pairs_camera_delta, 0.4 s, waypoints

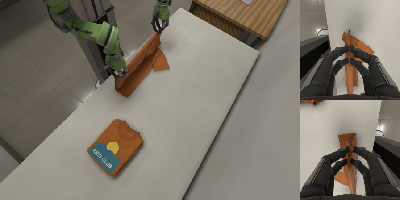R -164 -136 744, -3 40 92, -81 -55 21, 1, tips 19 -6 147, 18 11 147, -18 4 147, -18 -12 146. L 60 -440 868, -4 39 92, 80 56 -21, 0, tips 19 6 148, 18 -9 148, -18 -10 148, -18 6 148. Base. Camera 1622, 8 -36 -93

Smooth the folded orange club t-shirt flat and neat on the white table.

R: position x=+21 y=+23 z=+12 rotation rx=+3.2 ry=-3.8 rz=+1.8 grip=-1 thumb thumb_x=+0 thumb_y=+29 thumb_z=-18 index index_x=+0 index_y=-40 index_z=-27 middle middle_x=+0 middle_y=-37 middle_z=-27 ring ring_x=+0 ring_y=+38 ring_z=-24 | L: position x=+22 y=+24 z=+13 rotation rx=+2.8 ry=-3.3 rz=+1.5 thumb thumb_x=+0 thumb_y=-29 thumb_z=-19 index index_x=+0 index_y=+42 index_z=-28 middle middle_x=+0 middle_y=+41 middle_z=-28 ring ring_x=+0 ring_y=-42 ring_z=-30 | base forward=+0 left=+0 turn_left=+0.0
